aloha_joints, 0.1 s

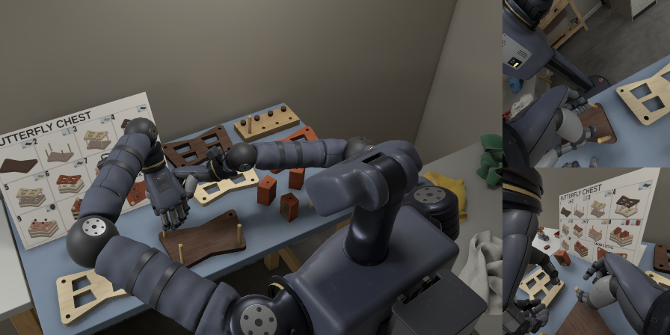R joints 69 21 -74 93 62 -39 75, 557 135 112, -21 76 -62, 96 26 -1, 12, tips 15 28 124, 15 66 126, 6 43 74, -10 40 66, -21 39 60. L joints 104 31 -102 79 125 -108 -131, 502 183 141, 12 0 -99, 99 0 12, 31, tips 15 -24 124, 21 -70 125, 4 -70 125, -12 -71 122, -27 -72 109. Torso joints 672. Base. Camera -297 500 1147, 57 -42 -71, -58 -81 1
[1.810, 0.547, -1.783, 1.386, 2.178, -1.880, -2.278, 0.33, 0.015, -0.024, 0.124, 0.021, -0.070, 0.125, 0.004, -0.070, 0.125, -0.012, -0.071, 0.122, -0.027, -0.072, 0.109, 1.197, 0.368, -1.291, 1.626, 1.077, -0.677, 1.304, 0.13, 0.015, 0.028, 0.124, 0.015, 0.066, 0.126, 0.006, 0.043, 0.074, -0.010, 0.040, 0.066, -0.021, 0.039, 0.060, 0.672, 0.000, 0.000, 0.000]

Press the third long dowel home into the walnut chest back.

[1.804, 0.539, -1.784, 1.377, 2.174, -1.877, -2.281, 0.33, 0.015, -0.024, 0.124, 0.021, -0.070, 0.125, 0.004, -0.070, 0.125, -0.012, -0.071, 0.122, -0.027, -0.072, 0.109, 1.196, 0.369, -1.292, 1.625, 1.078, -0.676, 1.303, 0.13, 0.015, 0.027, 0.124, 0.015, 0.066, 0.125, 0.006, 0.044, 0.074, -0.010, 0.041, 0.065, -0.021, 0.039, 0.059, 0.672, 0.000, 0.000, -0.001]
